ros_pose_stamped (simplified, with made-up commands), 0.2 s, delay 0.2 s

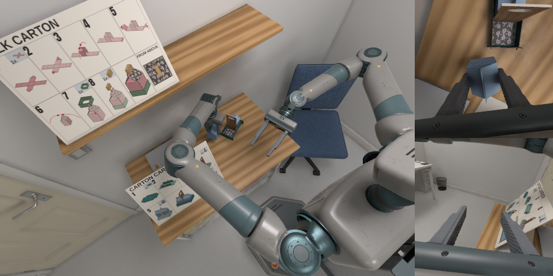R 401 47 309, -25 93 -27, 97 26 0, 70. L 695 109 125, 0 0 -100, -82 -57 -1, 56. Base. Camera 182 366 1100, 44 -18 -88, -56 -82 -11
right_pose: {position: {x: 0.4012, y: 0.0466, z: 0.3094}, orientation: {x: -0.485, y: -0.632, z: -0.368, w: 0.479}}
right_gripper: {position: 0.0701}
left_pose: {position: {x: 0.6955, y: 0.1088, z: 0.1248}, orientation: {x: -0.886, y: 0.463, z: -0.001, w: 0.003}}
left_gripper: {position: 0.0556}
base: {forward: 0.0000, left: 0.0000, turn_left: 0.000}

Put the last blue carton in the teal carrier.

right_pose: {position: {x: 0.4011, y: 0.0460, z: 0.3089}, orientation: {x: -0.486, y: -0.632, z: -0.367, w: 0.479}}
left_pose: {position: {x: 0.6745, y: 0.0269, z: 0.1052}, orientation: {x: -0.844, y: 0.536, z: -0.001, w: 0.002}}
left_gripper: {position: 0.0533}
base: {forward: 0.0000, left: -0.0001, turn_left: -0.001}
